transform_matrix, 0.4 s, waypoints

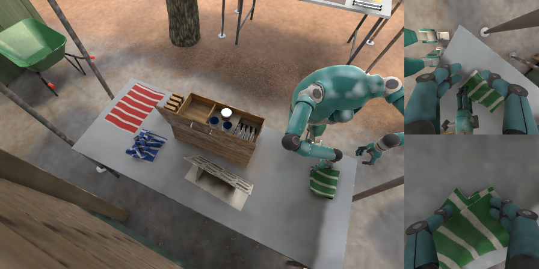R 397 -149 18, 0 4 -100, -32 95 4, 67, tips 0 -43 145, 12 41 146, -12 41 146. L 409 54 160, 0 -2 -100, 100 0 0, 37, tips 0 27 145, 12 -26 147, -12 -26 147. Base. Camera 792 -937 1382, -49 3 -87, 13 99 -3
right matrix: -0.947 -0.321 -0.002 0.397 -0.321 0.946 0.036 -0.149 -0.010 0.035 -0.999 0.018; gripper: 0.067; thumb: 0.000 -0.043 0.145; index: 0.012 0.041 0.146; middle: -0.012 0.041 0.146
left matrix: 0.002 1.000 -0.001 0.409 1.000 -0.002 -0.017 0.054 -0.017 -0.001 -1.000 0.160; gripper: 0.037; thumb: 0.000 0.027 0.145; index: 0.012 -0.026 0.147; middle: -0.012 -0.026 0.147
base: 0.000 0.000 0.000

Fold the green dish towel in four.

right matrix: -0.947 -0.320 -0.002 0.397 -0.320 0.947 0.032 -0.149 -0.008 0.031 -0.999 0.015; gripper: 0.043; thumb: 0.000 -0.031 0.145; index: 0.012 0.031 0.146; middle: -0.012 0.031 0.147
